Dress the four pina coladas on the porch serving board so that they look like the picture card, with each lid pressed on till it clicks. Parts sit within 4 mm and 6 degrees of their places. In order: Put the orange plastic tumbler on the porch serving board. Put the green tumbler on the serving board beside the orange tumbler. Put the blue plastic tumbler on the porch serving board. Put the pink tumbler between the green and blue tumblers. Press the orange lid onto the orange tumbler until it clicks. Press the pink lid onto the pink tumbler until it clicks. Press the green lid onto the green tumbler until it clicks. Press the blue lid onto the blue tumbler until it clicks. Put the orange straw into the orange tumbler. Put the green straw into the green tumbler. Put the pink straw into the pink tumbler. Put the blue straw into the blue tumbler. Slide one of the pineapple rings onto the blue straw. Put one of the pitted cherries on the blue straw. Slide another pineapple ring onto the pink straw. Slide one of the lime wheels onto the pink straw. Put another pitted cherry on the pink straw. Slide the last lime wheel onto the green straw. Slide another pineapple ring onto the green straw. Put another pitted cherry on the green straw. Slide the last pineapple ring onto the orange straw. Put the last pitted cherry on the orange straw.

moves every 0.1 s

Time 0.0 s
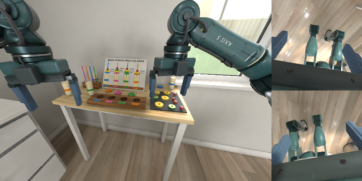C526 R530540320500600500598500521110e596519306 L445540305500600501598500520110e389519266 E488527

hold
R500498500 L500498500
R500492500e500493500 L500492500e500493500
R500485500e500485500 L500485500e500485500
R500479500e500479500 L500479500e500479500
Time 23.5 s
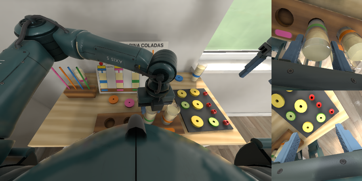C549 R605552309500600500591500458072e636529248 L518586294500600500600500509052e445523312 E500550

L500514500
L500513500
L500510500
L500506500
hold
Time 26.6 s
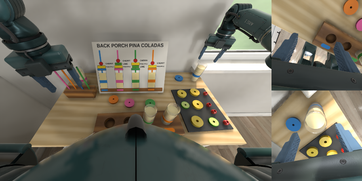C549 R609575376500600499591500458072e601525301 L440558303500600500595499532072e378524272 E500550

L443493507499495501500
L443493507500495501500
L442493507500496501500
L444493507500496501500
L448494506500496501500
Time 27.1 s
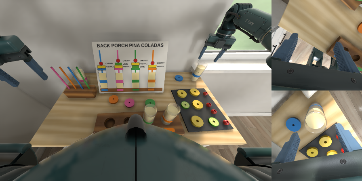C549 R609575376500600500591500458072e601525301 L411553307500600500592500540072e370530253 E500550

L458495505500496501500
L471497504
L484499503499499500500
L494500502
hold
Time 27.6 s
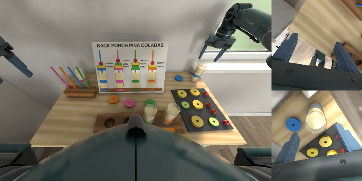C549 R609575376500600500591500458072e601525301 L400552308501600499591500542072e369531248 E500550

hold
hold
R500505502
R501512503 L500500500
R501523504
R501532504
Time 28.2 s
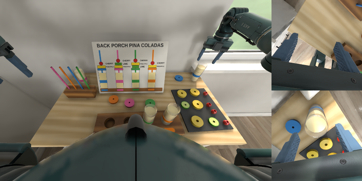C549 R609580377500600500591500458072e600528302 L400552308500600500591500542072e369531248 E500550

R501534503
R500531501
R500523500
R500516500
R500507500
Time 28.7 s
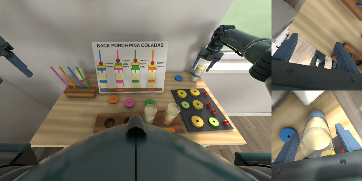C549 R609594378500600500591500458072e599535303 L400552308500600500591500542072e369531248 E500550

hold
hold
hold
hold
R500500500500500500473
hold
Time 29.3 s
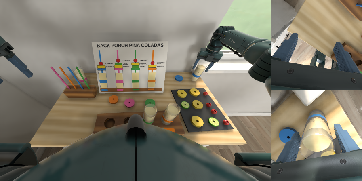C549 R609595378500600500591500458062e599535303 L400552308500600499591500542072e369531248 E500550

hold
hold
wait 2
R500497500500500500492
R500491500
R499479499
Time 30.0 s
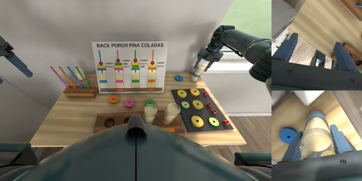C549 R609594377500600500591500458053e599534303 L400552308500600499591500542072e369531248 E500550

R496466497
R488457493500499500500
R479456488500498500500
R470462482500498500500e518476483
R462472478500498500500
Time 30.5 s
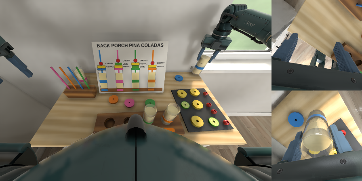C549 R601574373501600500592500460053e606523297 L400552308500600499591500542072e369531248 E500550

R456482474
R454490473500498501500
R453495473
R452500473
R452503473499498500500
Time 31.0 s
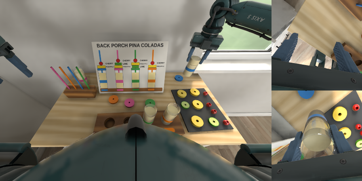C549 R577569358500600501593500463053e612520291 L400552308500600499591500542072e369531248 E500550

R452505473e497495501
R452505473500498501500
R453504473
R452504473500499500500
R452505473500498500500
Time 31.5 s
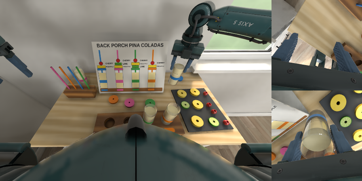C549 R552571343500600500594500465053e609518294 L400552308500600499591500542072e369531248 E500550

R453505473
R453505473e479494514
R453505473499498500500e475492515
R453504474
R453504473500498500500
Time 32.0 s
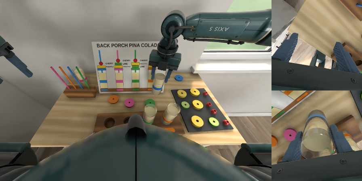C549 R526574328501600500595499468053e597515301 L400552308500600499591500542072e369531248 E500550

R454504473
R454505473500499501500
R453505473500498501500
R453504473e457494511
R453504474500499500500e454493508
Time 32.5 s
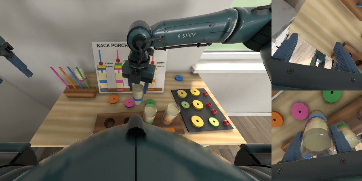C549 R501577313500600500596500471053e576513309 L400552308500600499591500542072e369531248 E500550

R453504474500498500500
R453504473
R455504474
R459504476500499501500
R467503481
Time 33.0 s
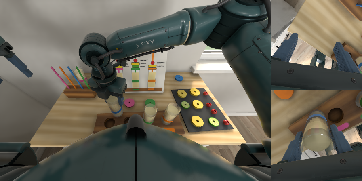C549 R477580299500600500596500473053e551513310 L400552308500600499591500542072e369531248 E500550

R478502487500499500500
R489500493500499500500
hold
R499499500
hold
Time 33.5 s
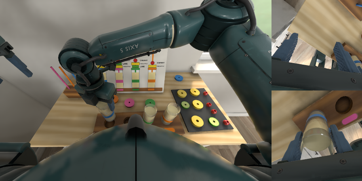C549 R471580295500600500597500474053e544513309 L400552308500600499591500542072e369531248 E500550

hold
R499502496
R497505492
R495507490
R495508491
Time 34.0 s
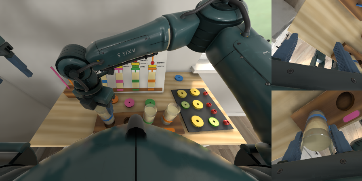C549 R470583292500600500597500474053e543514309 L400552308500600499591500542072e369531248 E500550

R497510494
R500511498
R501512500
R500513500
R500513500
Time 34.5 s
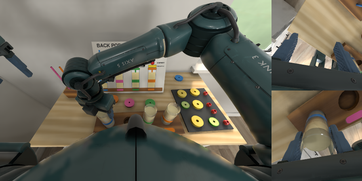C549 R469590291500600499597500474053e541517309 L400552308500600499591500542072e369531248 E500550

R500511500
R500506500
hold
hold
R500503500500500500519
hold
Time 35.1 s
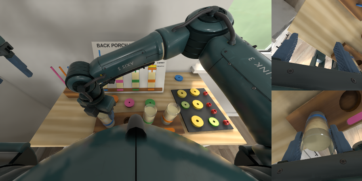C549 R469591291500600500597500474053e540519310 L400552308500600500591500542072e369531248 E500550

hold
hold
R500499500
hold
R500498500 L500500501
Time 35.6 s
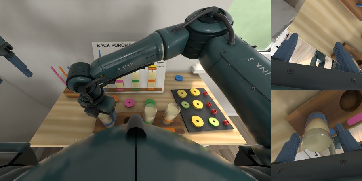C549 R469592291500600500597500474072e540519310 L400552308500600499591500542072e369531248 E500550

R500493500 L501500506500499500500
R500486500 L503501513500498501500
R500473500 L506501525500497501500e505491520
R502462500 L508502536500495500500e508488528
R512458502500501500500 L510502545501494500500
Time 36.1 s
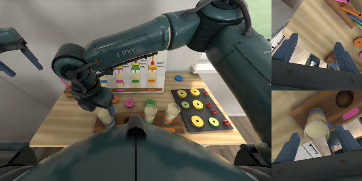C549 R470579291500600500597500474072e542514309 L402553321500600499588500548072e371527257 E500550

R524460503500502500500 L511503550501493500500
R538469505 L512503552500493500500
R547478506500502500500e548487498 L512505552500493500500
R553486506e554491496 L512509552501493500500
R554490506500502499500 L511513551501492501500
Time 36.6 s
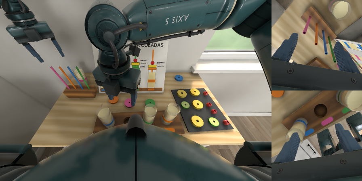C549 R493566294499600500596501471072e564506308 L408556348500600499581500559072e382523279 E500550

R555493506500502499500 L510521548501492501500
R555494507 L509528543501491500500
R555495507499502499500 L506534531501492500500
R554494506499502499500e555507478 L504535519501493500500
R555494505499502500500e554508472 L502529510501495500500
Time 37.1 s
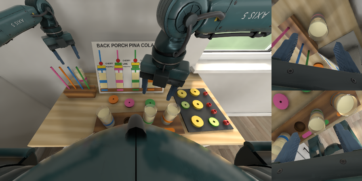C549 R519562297500600500595500468072e595508300 L412570365500600500572500569072e393527293 E500550

R555494506500502500500e552511468 L500519504501497500500
R555495506500502499500e548513465 L500508501
R555494506500502499500
R555494507499502499500 L500500499
R555494507499502499500
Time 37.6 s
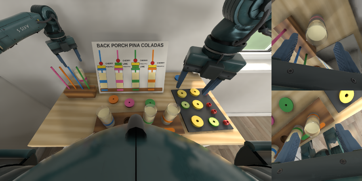C549 R551558302499600500593501464072e620516281 L412575366500600500570500571072e393529293 E500550

R555494507500502499500 L500500500
R555494507500502499500
R555494507
R555494507499502500500
R556495507
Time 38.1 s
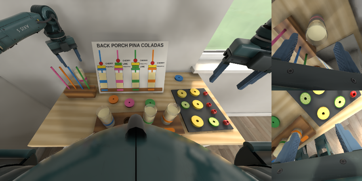C549 R581555306499600500592501461072e633526260 L412575366500600500570500571072e393529293 E500550

R555495507500502499500
R551495506500502499500
R545495506500502499500
R533496505
R521498503
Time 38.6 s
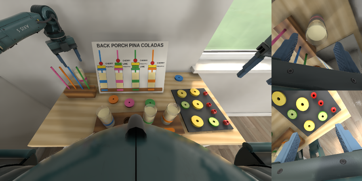C549 R602552308499600500591501458072e636530249 L412575366500600500570500571072e393529293 E500550

R510499502
R503500501
hold
hold
L500505500
L500513500
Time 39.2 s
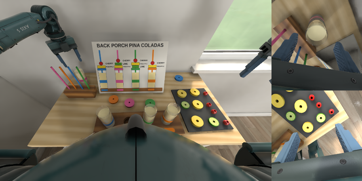C549 R605552309500600500591500458072e636531249 L412575366500600501570500571072e393529293 E500550

L499524500
L499532500e498508499
L499534500e499510501
L500530500
L500523500500500500500
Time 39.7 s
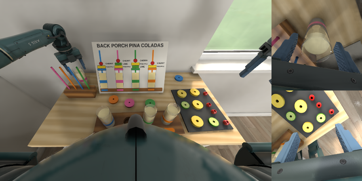C549 R605552309500600500591500458072e636531248 L412591366500600500570500571072e392535293 E500550

L500515500
L500507500
hold
hold
hold
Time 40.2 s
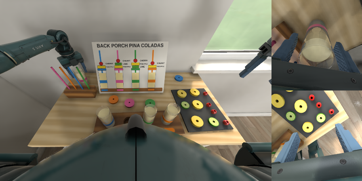C549 R605552309500600500591500458072e636531249 L412595366500600500570500571072e392536293 E500550

L500500500500500500472
hold
hold
hold
hold
hold
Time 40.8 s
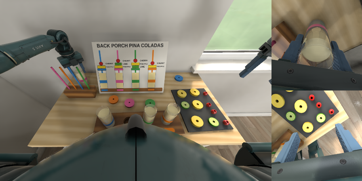C549 R605552309500600500591500458072e636531248 L412595366500600500570500571052e392536293 E500550

L500496500
L500490500
L501478500
L502465500
L503454499
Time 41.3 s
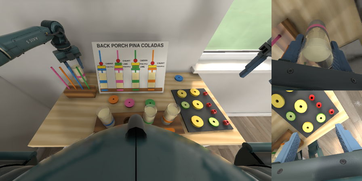C549 R605552309500600500591500458072e636531248 L412584366500600500570500571052e392533293 E500550

L505447498
L508446497
L512446495
L519450492
L528456489
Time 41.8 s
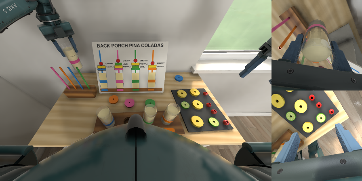C549 R605552309500600500591500458072e636531248 L419556363500600500570500571052e395522293 E500550

L536469485e506483500
L544484481e505483499
L547498479e504490500
L548506477e504496502
L548510476e505499504
